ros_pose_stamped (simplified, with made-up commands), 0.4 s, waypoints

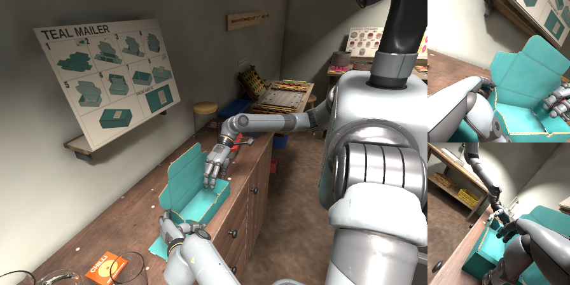R 461 -64 66, 3 31 -95, 10 94 32, 77, tips 17 0 124, 28 93 125, 6 94 125, -13 40 67. L 485 119 40, 2 -91 -41, -100 -1 -2, 96, tips 14 14 120, 30 -113 119, 6 -112 122, -18 -110 119. Base. Camera 155 559 626, 39 -78 -49, -90 -43 -4
right_pose: {position: {x: 0.4610, y: -0.0638, z: 0.0658}, orientation: {x: 0.051, y: 0.986, z: 0.160, w: 0.007}}
right_gripper: {position: 0.0774}
right_thumb: {thumb_x: 0.0171, thumb_y: 0.0000, thumb_z: 0.1237}
right_index: {index_x: 0.0278, index_y: 0.0934, index_z: 0.1248}
right_middle: {middle_x: 0.0056, middle_y: 0.0943, middle_z: 0.1247}
right_ring: {ring_x: -0.0131, ring_y: 0.0402, ring_z: 0.0670}
left_pose: {position: {x: 0.4854, y: 0.1185, z: 0.0398}, orientation: {x: 0.592, y: -0.597, z: 0.391, w: 0.374}}
left_gripper: {position: 0.0960}
left_thumb: {thumb_x: 0.0144, thumb_y: 0.0140, thumb_z: 0.1204}
left_index: {index_x: 0.0298, index_y: -0.1130, index_z: 0.1194}
left_middle: {middle_x: 0.0056, middle_y: -0.1121, middle_z: 0.1218}
left_ring: {ring_x: -0.0183, ring_y: -0.1104, ring_z: 0.1191}
base: {forward: 0.0000, left: 0.0000, turn_left: 0.000}

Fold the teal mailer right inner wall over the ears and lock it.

right_pose: {position: {x: 0.4608, y: -0.0657, z: 0.0643}, orientation: {x: 0.050, y: 0.988, z: 0.148, w: 0.003}}
right_gripper: {position: 0.0655}
right_thumb: {thumb_x: 0.0171, thumb_y: 0.0030, thumb_z: 0.1238}
right_index: {index_x: 0.0277, index_y: 0.0904, index_z: 0.1249}
right_middle: {middle_x: 0.0056, middle_y: 0.0892, middle_z: 0.1248}
right_ring: {ring_x: -0.0131, ring_y: 0.0402, ring_z: 0.0660}
left_pose: {position: {x: 0.4852, y: 0.1172, z: 0.0380}, orientation: {x: 0.591, y: -0.599, z: 0.393, w: 0.371}}
left_gripper: {position: 0.0947}
left_thumb: {thumb_x: 0.0124, thumb_y: -0.0104, thumb_z: 0.1245}
left_index: {index_x: 0.0289, index_y: -0.0942, index_z: 0.1251}
left_middle: {middle_x: 0.0066, middle_y: -0.1025, middle_z: 0.1235}
left_ring: {ring_x: -0.0173, ring_y: -0.1082, ring_z: 0.1199}
